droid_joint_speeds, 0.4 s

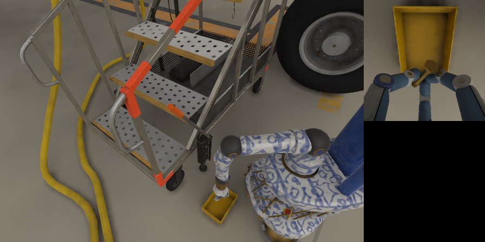R joints 4 84 -3 100 -45 -4 -65, 412 -44 183, -1 0 -100, -27 96 0, 8, tips 0 -16 147, 8 6 143, -8 6 144. Torso joints 198. Camera 592 448 1483, 0 -67 -74, -99 9 -8

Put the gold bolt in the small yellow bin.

[0.01, 0.24, 0.01, -0.25, 0.00, 0.02, 0.01, 1.00, 0.000, 0.000, 0.000, 0.000, 0.000, 0.000, 0.000, 0.000, 0.000, 0.000]
